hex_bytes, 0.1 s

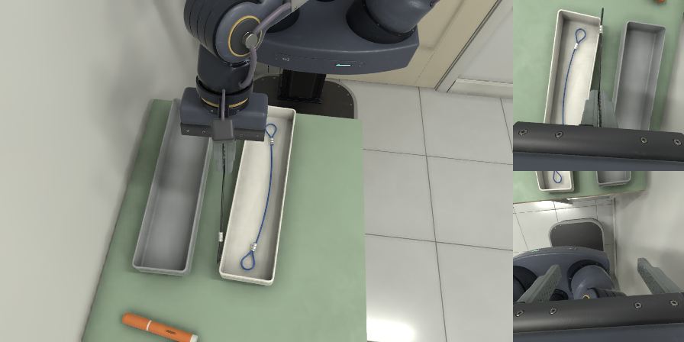R -47 360 575, 0 100 0, -99 0 11, 110. L -43 486 248, -6 96 -27, -100 -4 7, 2. Camera 624, 1 90 44, 100 -1 0

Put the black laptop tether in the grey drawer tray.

8008048018008008000007BC91682A7E77F580FF74
